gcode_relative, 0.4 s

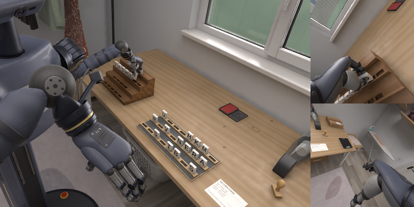R 512 -203 1225, 0 0 -100, 100 0 0, 96, tips 15 -12 123, 21 106 124, 4 106 125, -13 107 122, -28 104 102. L 132 729 929, -14 12 -98, -54 -84 -2, 7, tips 14 -36 124, 24 -57 125, 6 -58 125, -10 -42 56, -22 -42 51. Base. Camera 680 -490 1646, -26 78 -58, 93 36 8

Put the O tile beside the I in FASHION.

T2 G91 G1 X-6.0 Y4.0 Z-12.0 A0.1 B0.4 C0.4 S0.0
T2 M100 (thumb) 1.0 -0.9 0.1
T2 M100 (ring) 0.4 -1.1 -0.7
